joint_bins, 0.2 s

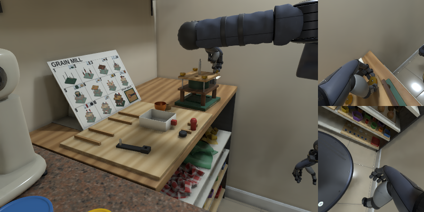R joints -24 12 -7 50 26 -10 -13, 96 -290 488, -37 0 -93, 93 0 -37, 60, tips 15 9 125, 21 84 126, 4 85 125, -12 85 122, -28 87 109. L joints 82 28 -85 92 94 -56 -18, 530 -13 1070, 0 1 -100, -20 98 1, 19, tips 17 -30 124, 24 -64 125, 6 -64 125, -10 -43 56, -22 -42 51. Torso joints 799. Camera -155 956 1308, 71 -61 -35, -65 -76 -1

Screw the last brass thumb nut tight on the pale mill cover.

128 128 128 128 129 128 128 160 128 128 128 128 128 128 128 128 128 128 128 128 128 128 128 126 112 135 92 171 94 34 11 128 129 129 128 128 128 128 127 128 128 128 128 128 128 128 128
